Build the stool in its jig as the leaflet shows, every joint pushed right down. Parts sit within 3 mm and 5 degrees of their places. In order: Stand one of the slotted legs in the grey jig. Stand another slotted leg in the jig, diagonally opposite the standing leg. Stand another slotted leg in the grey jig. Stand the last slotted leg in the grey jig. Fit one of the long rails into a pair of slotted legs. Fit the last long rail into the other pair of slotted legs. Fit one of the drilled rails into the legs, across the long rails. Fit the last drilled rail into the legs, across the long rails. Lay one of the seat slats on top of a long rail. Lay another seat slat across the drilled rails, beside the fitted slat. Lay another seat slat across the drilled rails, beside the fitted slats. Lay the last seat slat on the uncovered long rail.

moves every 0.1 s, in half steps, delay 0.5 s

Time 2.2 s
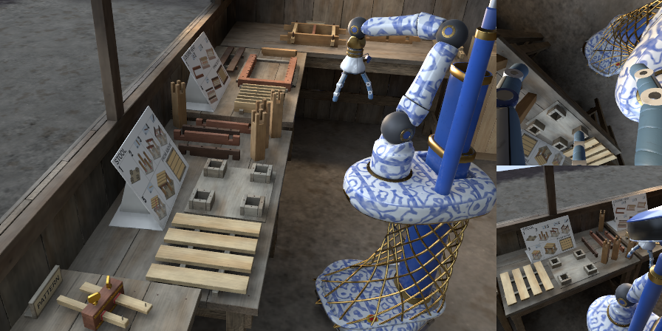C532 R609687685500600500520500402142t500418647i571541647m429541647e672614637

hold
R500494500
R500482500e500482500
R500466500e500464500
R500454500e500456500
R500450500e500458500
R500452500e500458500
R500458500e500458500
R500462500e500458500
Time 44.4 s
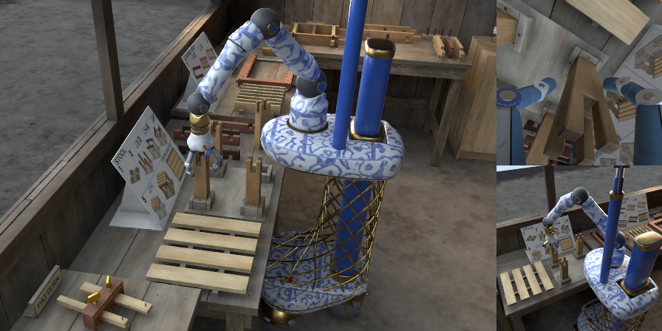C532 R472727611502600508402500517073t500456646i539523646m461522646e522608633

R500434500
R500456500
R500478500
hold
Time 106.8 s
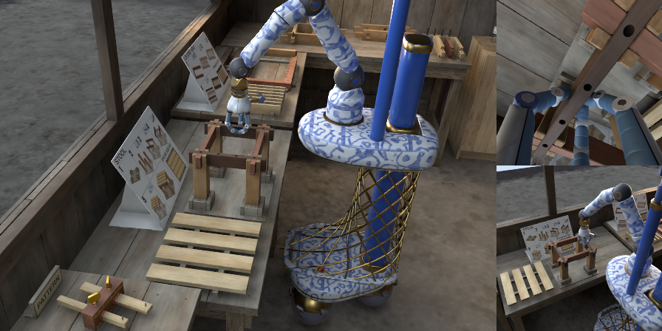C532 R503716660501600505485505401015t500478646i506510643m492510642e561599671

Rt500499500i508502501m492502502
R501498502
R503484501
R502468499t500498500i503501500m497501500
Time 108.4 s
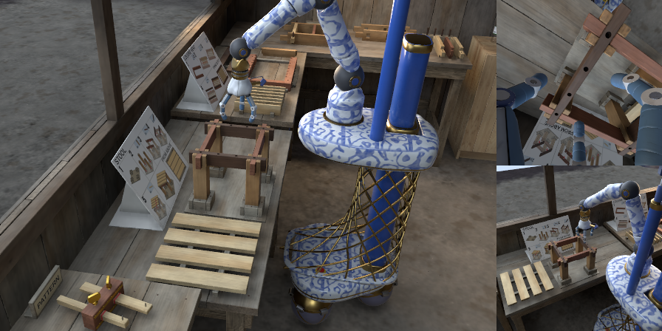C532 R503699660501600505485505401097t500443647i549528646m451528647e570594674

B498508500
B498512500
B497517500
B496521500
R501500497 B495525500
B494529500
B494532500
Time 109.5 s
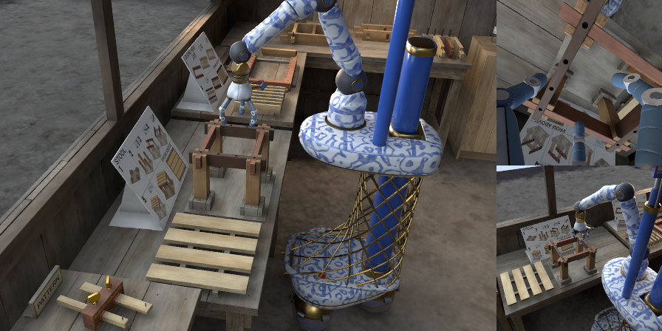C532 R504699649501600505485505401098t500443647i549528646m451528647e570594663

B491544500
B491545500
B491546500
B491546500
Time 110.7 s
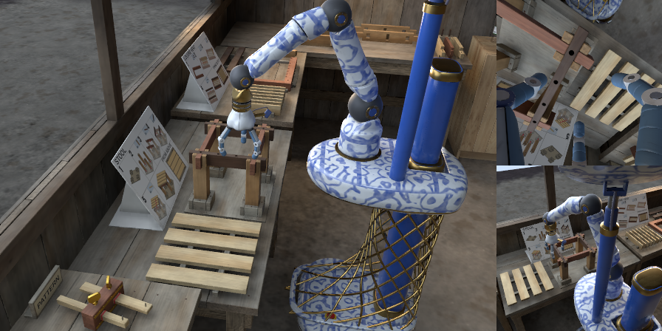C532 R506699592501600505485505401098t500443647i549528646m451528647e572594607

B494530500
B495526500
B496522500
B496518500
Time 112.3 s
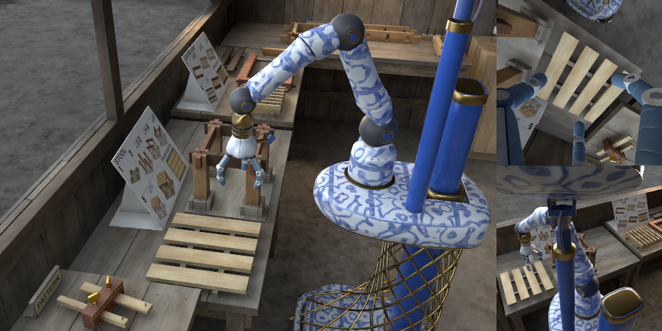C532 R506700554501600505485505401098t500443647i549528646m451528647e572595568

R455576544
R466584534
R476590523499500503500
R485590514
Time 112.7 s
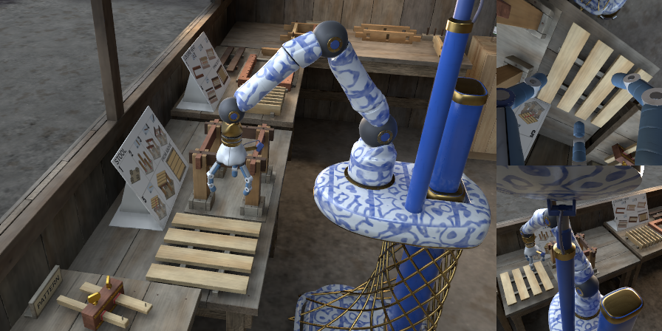C532 R498712562501600503485503401098t500443647i549528646m451528647e561601569

R493586508
R497568504
R499544503
R501522502
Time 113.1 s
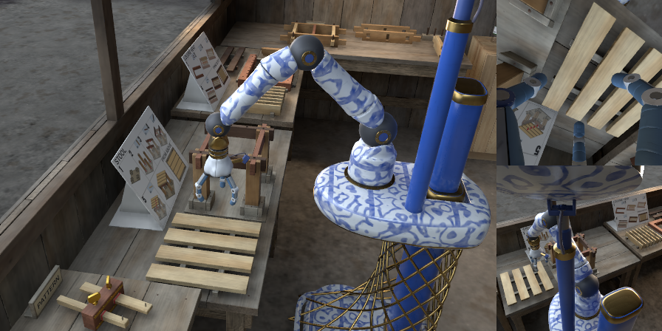C532 R488730571501600501484501401098t500443647i549528646m451528647e547612573

R502506499
hold
hold
R502510499t500501500i499499500
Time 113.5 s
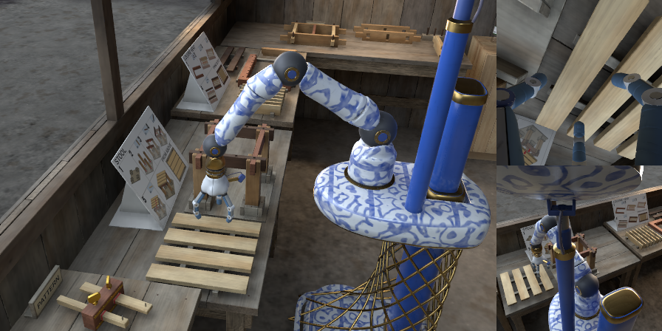C532 R486748573500600501484501401098t500443647i549528646m451528647e538624575

R501522497t500505500i494497500m505497500
R501532497497500499500t500501500i499499500m502499500
R504536498t500504500i495497500m505497500
R502530499500500500500t500499500i499499500m502499500
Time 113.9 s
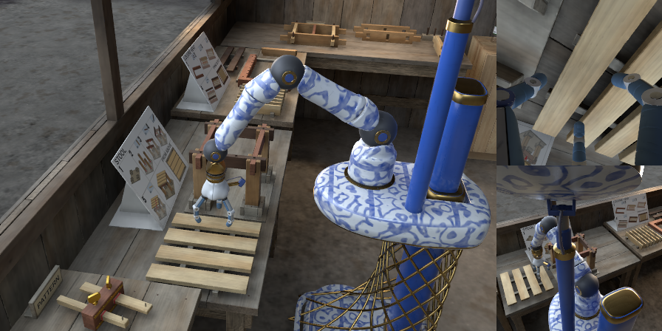C532 R486751573500600501484501401098t500443647i549528646m451528647e537626574

R500522500t500501500i496498500m503498500
R500512500t500508500i487493499m512493499
Rt500501500i498499500m502499500
Rt500501500i503502500m498502500
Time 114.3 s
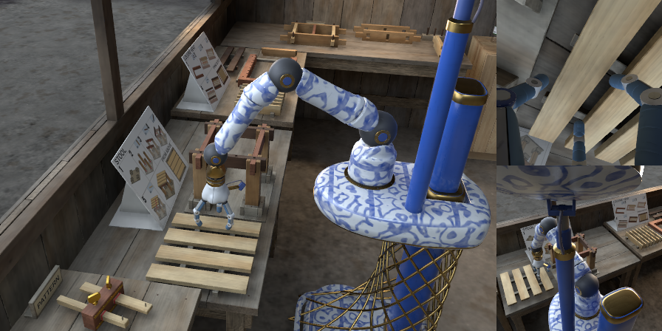C532 R486756573500600500484500401092t500446647i546527646m453527647e535629575

Rt500500499i499499501m499500500
Rt500500499i491495500m500499500
R500500500t500499500i490494500m500499500
Rt500499501i490494500m499501500
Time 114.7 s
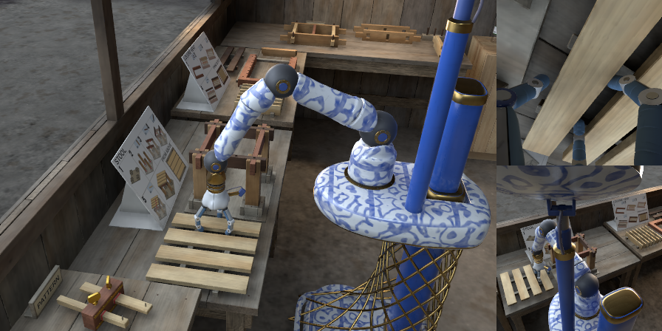C532 R486761573500600500484500401084t500448647i542524646m458524647e533632575

Rt500508500i495496499m509495499
Rt500517498i488492496m518490496
Rt500522496i483489493m524486494
Ri484488493m516489495
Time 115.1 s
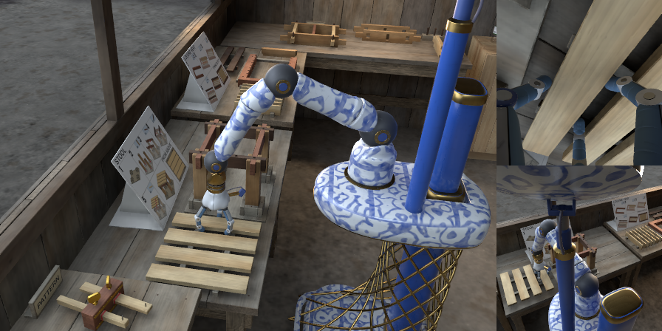C532 R486761573500600500484500401079t500450646i539523647m459524647e533632575

Rt500525495i485484493m512487496
Ri491484495m506487497
Rt500524496i493483496
R500496500i494482495m505486497
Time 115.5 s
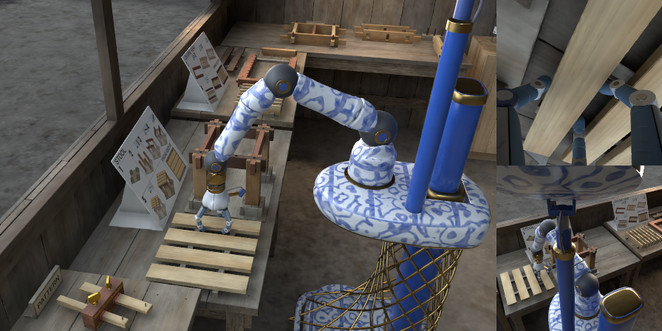C532 R486761573500600500484500401069t500451647i530520646m465521646e533632575

R500480500i489487494m512488495e507486492
R500460500
R500434500
R500410500i490486495m507488496
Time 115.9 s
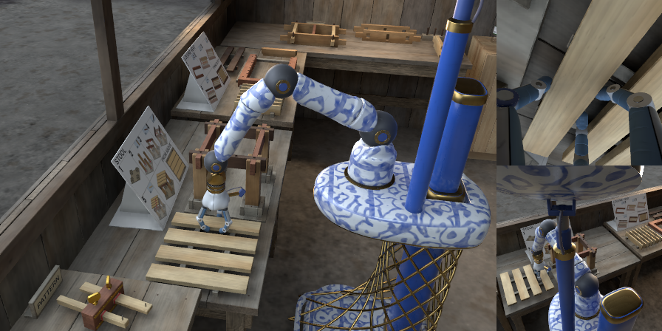C532 R486761573500600500484500401058t500452646i522520644m475520644e533632575

R500398500
R500396500t500523495i492485496
R498396501
R498394501
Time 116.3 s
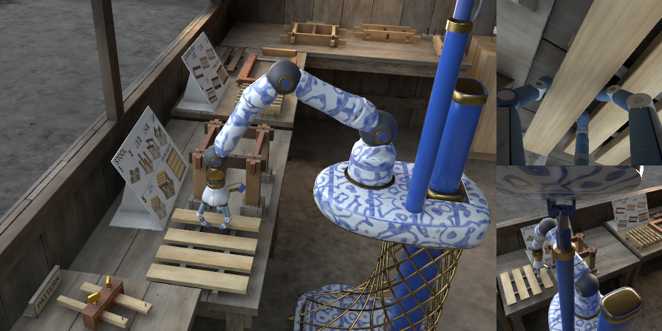C532 R486755573500600500484500401055t500452647i521520643m478520644e535629574

R498394505500504500500i493484495m506486496
R496396511500508500500
R493402523499516498500
R492412533499522498500
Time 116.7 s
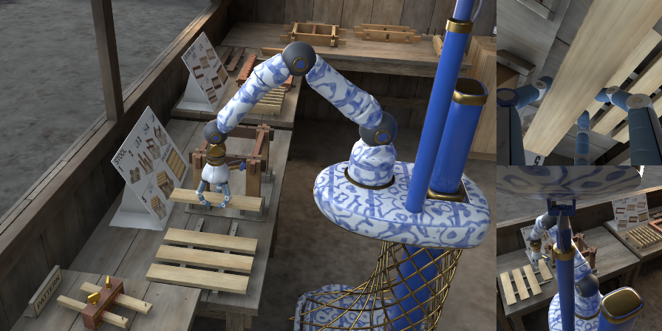C532 R486732573500600500484500401055t500452647i520520644m478520644e544616574

R490432543500528500500i494484495m505486496
R488454548500534500500
R487472551499534498500
R488486553501534497500
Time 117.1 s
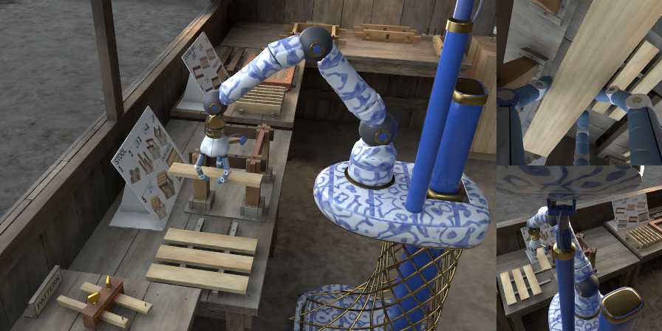C532 R486709575499600500479500402055t500452647i520520644m478520644e554605576

R487494551502536499500i495483496m505485497
R487498551500536500500
R489498550500534500500
R488498553503534501500e485514505
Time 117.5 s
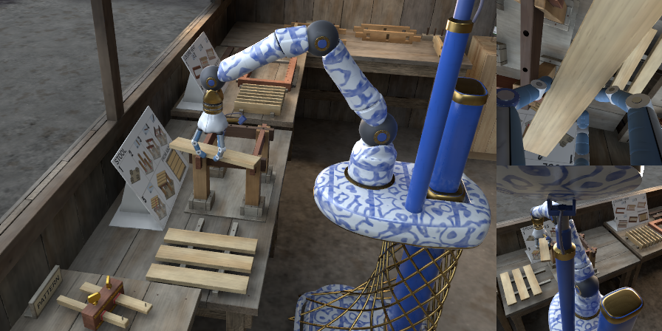C532 R484696584500600500457500410055t500452647i520520644m478519644e559602578

R488498553503534501500e483516506
R489498550500536500500e484516512
R490498552500536500500i495483495m504485496
R487498551502534499500
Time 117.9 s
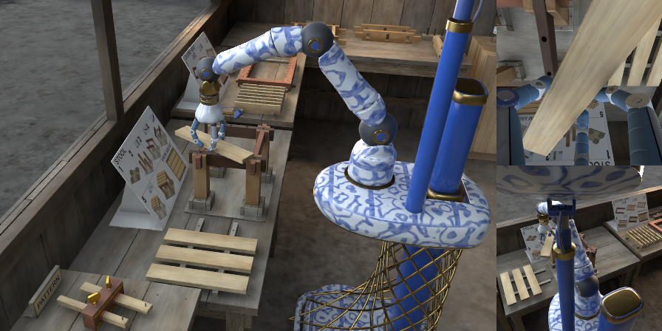C532 R481695596501600500434500425055t500451647i520519644m478519644e556604581

R487498551502534499500
R490498552501536502500
R489498550501534502500i496483496m503486497
R490498552500534500500
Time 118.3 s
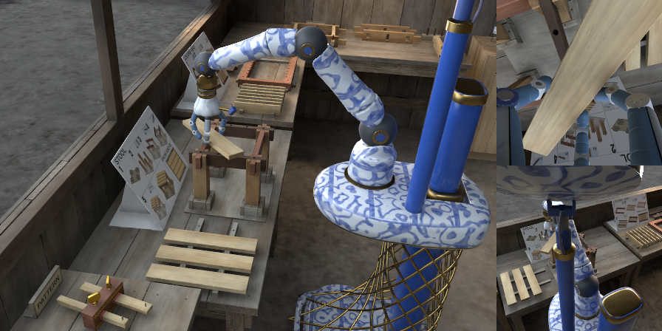C532 R479695607501600500416501446055t500451647i520519644m478519644e552608584

R487498551500536500500
R489500550502536499500
R489502550502534499500
R489508550501532502500
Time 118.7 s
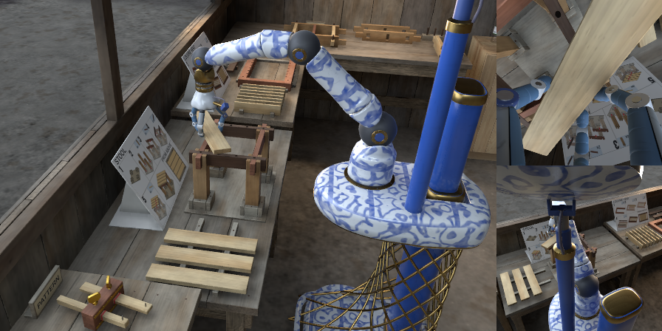C532 R476694619501600500405501470054t500451647i520519644m478519644e548612587

R491522542501528502500i496483496m502485497
R492534530500522500500
R494536516
R498530505503502501500
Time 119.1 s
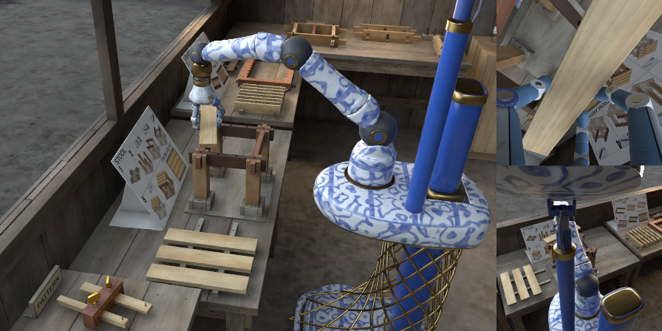C532 R473694630502600500400502497055t500451647i520519644m478519644e544618593

R502516499
R502502499500500500500i497482496m501486497
hold
hold
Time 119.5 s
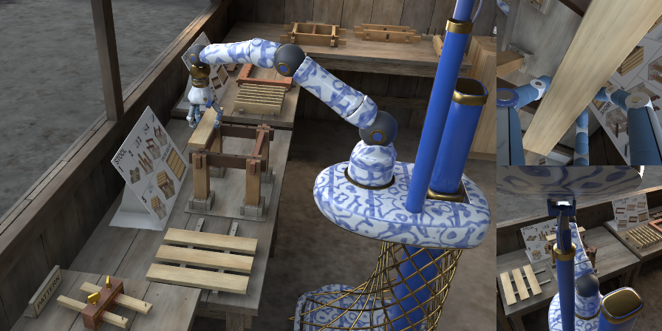C532 R471700638502600499401502516055t500451647i520519644m478518644e540625598

hold
hold
R504502498
R507504497501498497500
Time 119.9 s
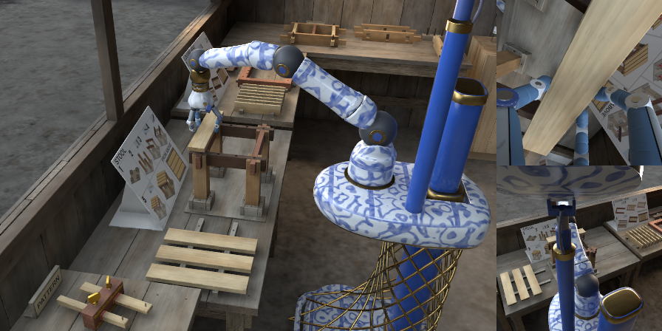C532 R472703639502600500401502517055t500450647i520518644m478518644e539626598

R505506497
R502508499499500498500i498482496m500485497
R500508500
R500508500
R500508500
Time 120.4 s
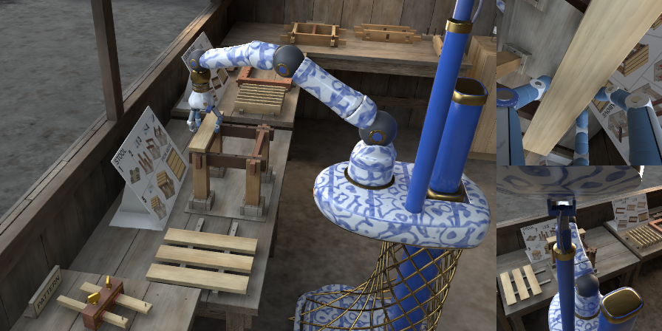C532 R472704638502600500401502517055t500450647i520518644m478518644e540626598

R502508499
R502512499
R500512500
R500508500
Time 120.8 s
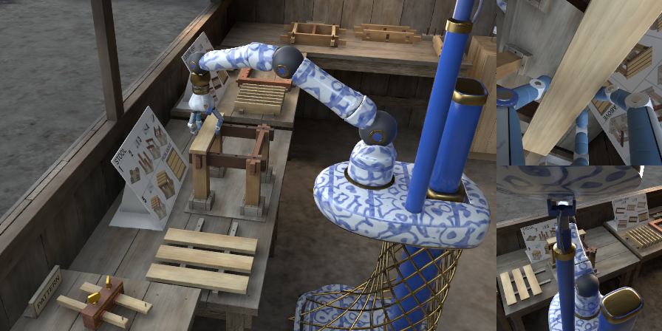C532 R472706638503600500401503516055t500450647i521518644m478518644e539627598

hold
Rm499485498
hold
Rt500520497i496490498m502492499
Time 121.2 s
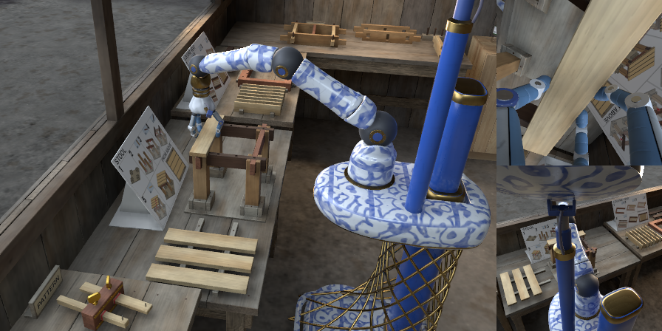C532 R472708638503600500401503516055t500450647i521518644m478518644e539627598

Rt500507499i499496499m500496499
R500498500t500499500i501500500m499500500
Rt500498500i502500500m499500500
Rt500499500i502500500m498500500
Rt500499500i503501500m497501500
R500498500t500495500i508503501m491503501
Rt500489500i523509502m477509502
Rt500491500i523508502
Rt500497500i517505501m485506501
R500488500m495502500
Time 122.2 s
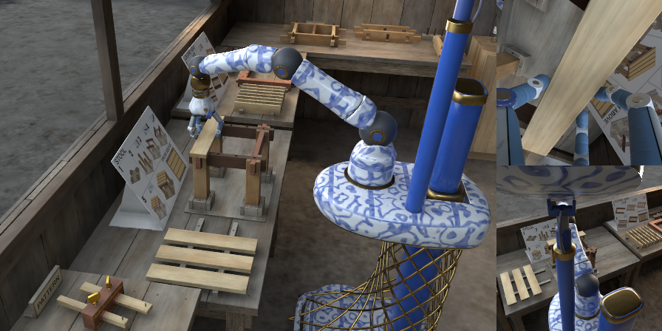C532 R472709638503600500401503516059t500447647i521519644m477519644e539628598

R502470499t500499500i505501500m496501500
R503452492500496500500t500501500
R503440474500486500500t500502500m497501500
R505446455500478500500t500504500
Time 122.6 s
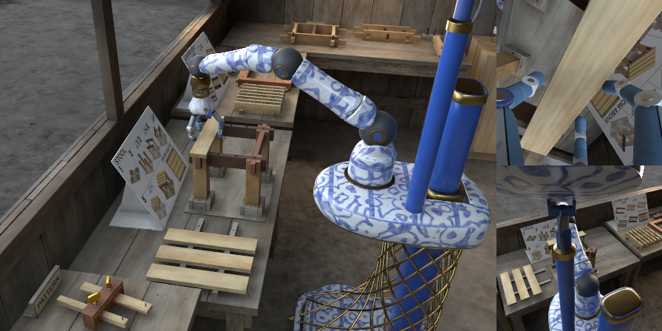C532 R472709638503600500401503516089t500438647i539526646m459526646e539628598

R509466440498470501500t500504500
R509486436498466501500t500503500
R509498431500464500500
R511504430499464498500
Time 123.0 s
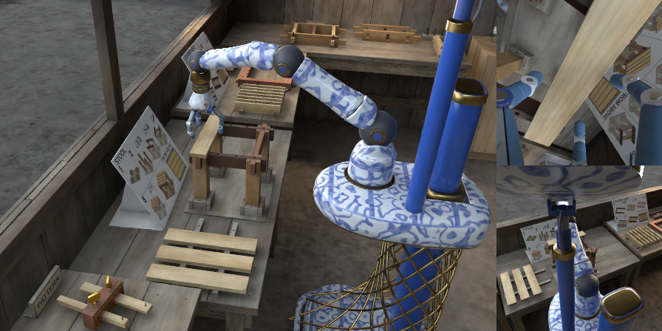C532 R473703637503600500401503515099t500438647i548528646m452528646e540626597

R509508431497464499500
R509510431498464501500e513480467
R511510430500464500500
R510510429500464500500
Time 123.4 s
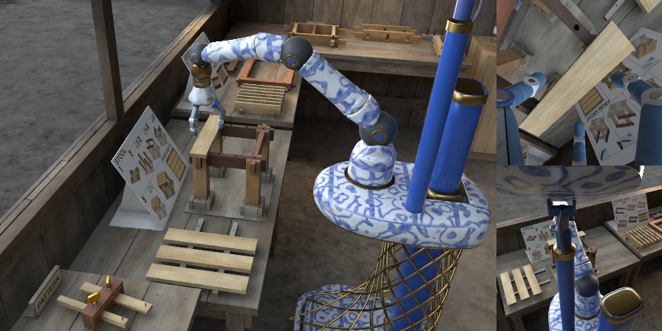C532 R474695625502600500400502493098t500442647i549528646m451528646e545617591

R509508431498464501500
R509508431498464501500
R509508431500464500500
R509510431500464500500
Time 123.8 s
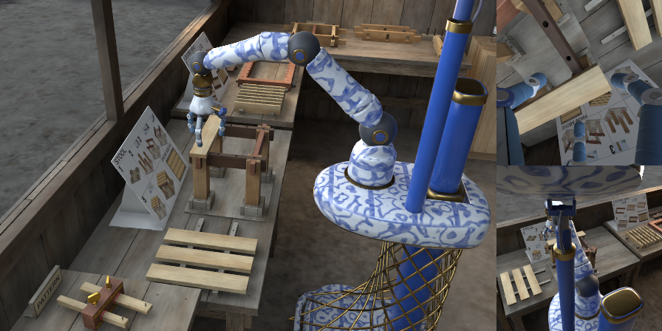C532 R476696610502600500406502465098t500443647i549528646m451528646e548611584

R510510429497464499500
R511510430497466499500
R509510431500464500500
R509514431500464500500
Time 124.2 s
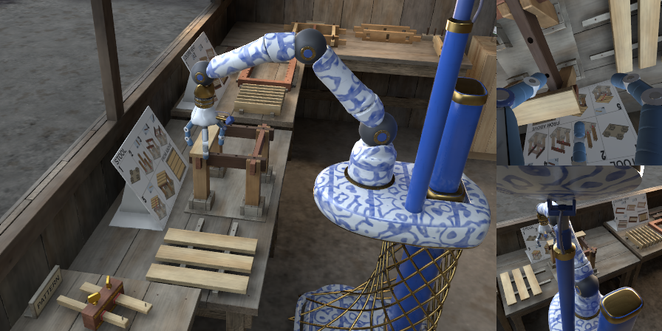C532 R478698594501600500420501441098t500443647i549528646m451528646e552608579

R509520431498464501500
R510534433498464501500
R510550433500466500500
R509570440500470500500
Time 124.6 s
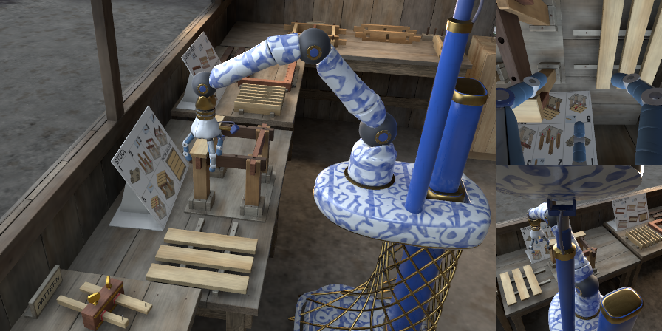C532 R480701579501600500439501421098t500443647i549528646m451528646e553606574

R508586452498476501500
R505598469498484501500
R503602483501490502500
R501602493
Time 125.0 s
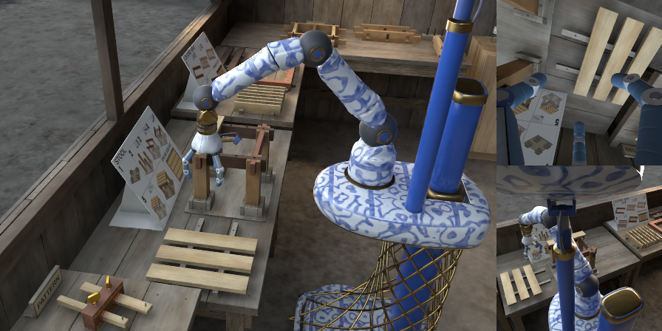C532 R481706563500600500464500407098t500443647i549528646m451528646e553607570

R501600497e464554484
R501586502498500501500e470548488
R501562502
R500536500
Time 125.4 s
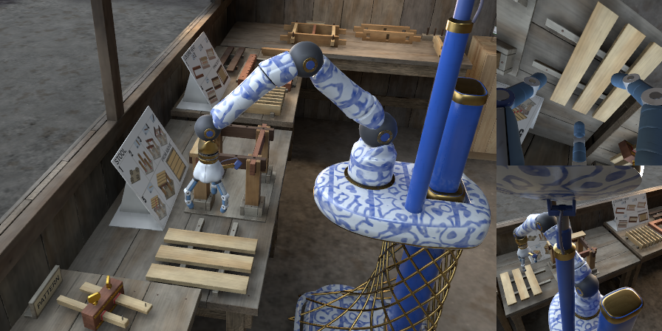C532 R483724552501600500482500402098t500443647i549528646m451528646e546614566

R500514500
hold
hold
R500510500t500502500i499500500m501499500
